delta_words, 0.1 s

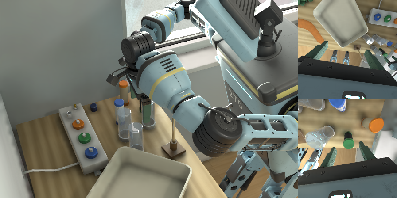R -44 1034 1376, 0 100 0, -60 0 80, 67. L -37 775 912, 0 100 0, -33 0 95, 110. Base. Camera 1201, -1 63 77, 100 1 0

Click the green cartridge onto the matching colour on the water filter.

R down 7 away 1 tipaway 0 L right 0
